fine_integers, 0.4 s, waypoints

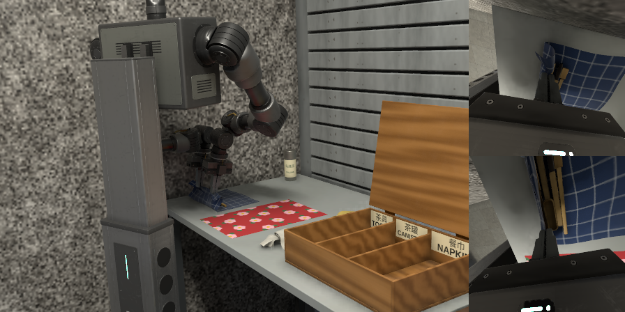R 357 60 71, -10 18 -98, 90 -40 -16, 2. L 412 179 68, -15 7 -99, 89 -42 -17, 2. Base. Camera -1255 -1229 639, 79 58 -21, 58 -81 -6
35690,6028,7089,-24708,-15862,-217,175,41224,17892,6807,-25348,-16030,1390,191,0,0,0

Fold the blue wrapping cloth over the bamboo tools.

38426,4684,5615,-24238,-15570,303,0,43960,16517,5384,-24807,-15700,1824,0,1,-1,1
